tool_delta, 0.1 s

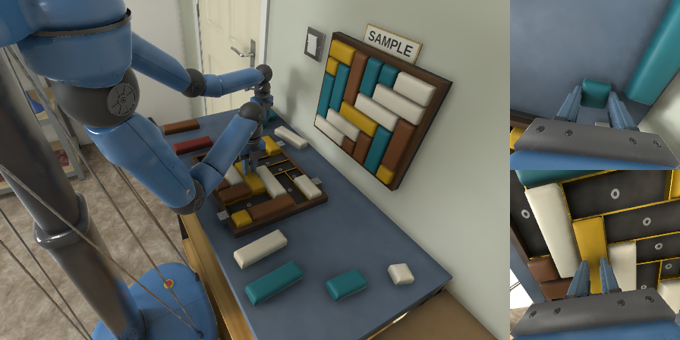R 7 679 767, 0 100 0, 89 0 46, 22. L 54 709 1138, 0 100 0, 80 -1 60, 48. Base. Camera 741, 3 66 75, 100 -4 0

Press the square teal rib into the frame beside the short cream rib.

R499500500500500500500 L500500500500500500490 B500500500
